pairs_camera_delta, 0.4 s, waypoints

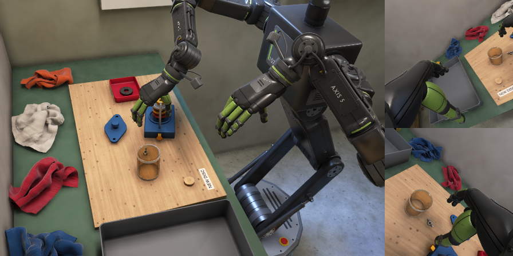R -121 -32 1123, -11 74 67, -88 24 -41, 82, tips 15 -2 124, 24 95 125, 6 95 125, -10 40 66, -21 39 60. L 119 -13 856, -9 74 67, 94 -17 31, 96, tips 15 12 123, 21 -106 124, 4 -106 125, -13 -107 122, -28 -104 102. Base. Camera 926, 9 -74 -67

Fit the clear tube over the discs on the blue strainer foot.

R: position x=-9 y=+80 z=-31 rotation rx=+0.7 ry=-7.3 rz=-6.6 grip=+1 thumb thumb_x=+0 thumb_y=+0 thumb_z=+0 index index_x=+0 index_y=+0 index_z=+0 middle middle_x=+0 middle_y=+0 middle_z=+0 ring ring_x=+0 ring_y=+0 ring_z=+0 little little_x=+0 little_y=+0 little_z=-1 | L: position x=+0 y=+0 z=+0 | base forward=+0 left=+0 turn_left=+0.0
